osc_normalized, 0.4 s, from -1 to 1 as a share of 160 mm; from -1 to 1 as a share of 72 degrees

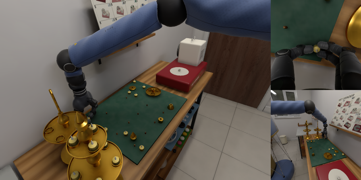R 964 -131 799, 1 1 -100, -10 99 1, 9, tips 0 -18 158, 15 14 160, -15 13 160. Base. Camera 421 186 1373, 47 -67 -57, -84 -55 -5

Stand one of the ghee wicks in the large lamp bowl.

[0.001, 0.005, 0.295, 0.000, 0.000, 0.000, 1.00, 0.000, 0.000, 0.000, 0.000, 0.000, 0.000, 0.000, 0.000, 0.000, 0.000, 0.000, 0.000]
